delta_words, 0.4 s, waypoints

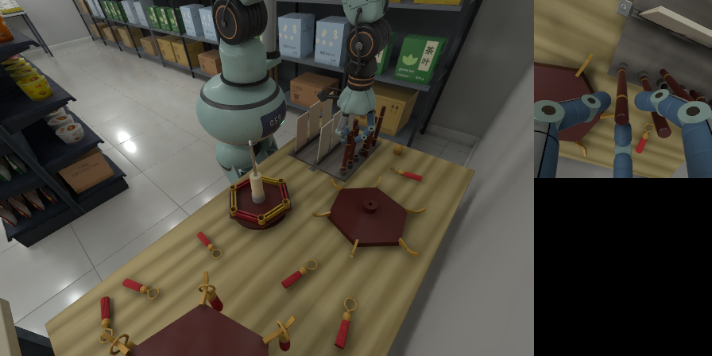R 208 415 585, 0 100 0, 78 0 63, 28, tips 0 -22 146, 19 11 146, -19 11 146. Base. Camera 562, -5 69 72, 100 8 0

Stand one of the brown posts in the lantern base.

R down 3 tipaway 0 close 5t500504500i496498500m504498500
